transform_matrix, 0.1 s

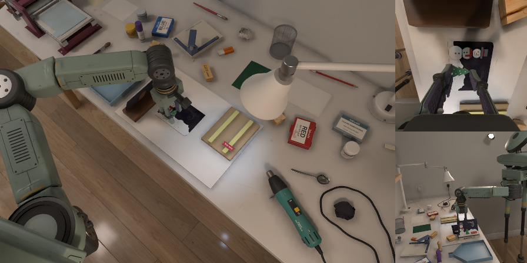R 688 -44 812, 3 -1 -100, 93 -35 3, 37. Base. Camera 246 -323 1635, 43 19 -88, 34 -94 -4
matrix: 0.355 0.934 0.030 0.688 0.935 -0.354 -0.013 -0.044 -0.001 0.033 -0.999 0.812; gripper: 0.037
base: 0.000 0.000 0.000

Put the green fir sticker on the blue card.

matrix: 0.355 0.935 0.030 0.688 0.935 -0.354 -0.013 -0.044 -0.001 0.033 -0.999 0.808; gripper: 0.027
